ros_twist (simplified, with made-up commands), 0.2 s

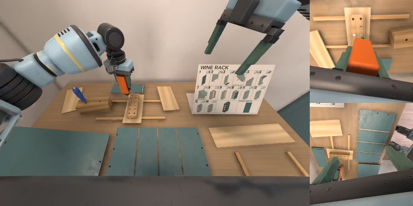R 462 -189 423, -6 17 -98, -94 -35 0, 108. L 588 152 228, 0 0 -100, 24 97 0, 42. Base. Head 0 50. Camera 184 0 562, 64 0 -77, 0 -100 0

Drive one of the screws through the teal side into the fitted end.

right_twist: {linear: {x: 0.000, y: 0.000, z: 0.000}, angular: {x: 0.00, y: 0.00, z: 0.00}}
right_gripper: {position: 0.108}
left_twist: {linear: {x: -0.001, y: -0.001, z: -0.026}, angular: {x: 0.00, y: 0.00, z: 0.00}}
left_gripper: {position: 0.033}
cmd_vel: {linear: {x: 0.000, y: 0.000}, angular: {z: 0.00}}
head: {pan: 0.00, tilt: 0.00}
